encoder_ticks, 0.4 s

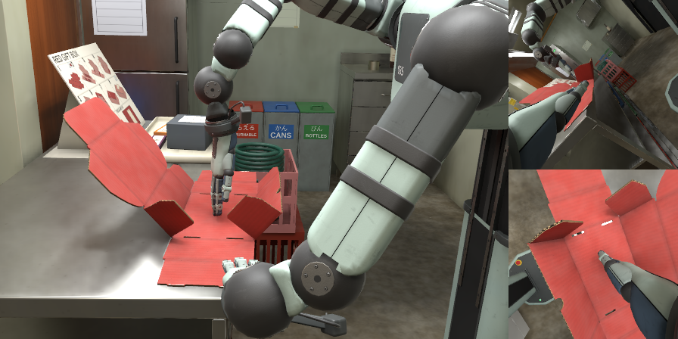R joints 111 -8 45 81 49 -40 -14, 402 0 917, -74 -19 -64, 63 15 -76, 25, tips 46 87 62, 22 121 82, 4 128 86, -15 122 82. L joints 99 59 14 77 -33 -57 -111, 409 336 846, 4 -35 -94, -10 93 -35, 24, tips 47 -87 62, 22 -120 82, 3 -128 86, -15 -122 82. Torso joints 774. Base. Camera 426 907 1244, -3 -95 -31, -100 2 2
3316,1958,2566,2968,2609,1591,1885,25,46,87,62,22,121,82,4,128,86,-15,122,82,3175,2719,2209,2923,1676,1398,783,24,47,-87,62,22,-120,82,3,-128,86,-15,-122,82,774,0,0,2048

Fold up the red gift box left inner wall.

3294,1943,2545,2930,2609,1549,1862,28,46,87,63,22,120,82,4,135,78,-15,121,82,3101,2784,2266,2870,1633,1320,787,25,47,-88,62,22,-120,81,4,-129,85,-15,-122,82,773,0,0,2048
